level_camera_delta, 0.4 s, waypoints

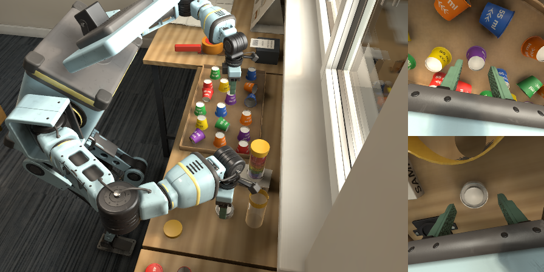R 65 947 593, 0 100 1, -18 1 -98, 78. L 116 920 1137, 0 100 0, 3 0 -100, 49. Base. Camera 1002, 0 73 68, 100 0 0

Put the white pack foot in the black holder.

R503536503500500500500 L500500500500500500500 B500500500
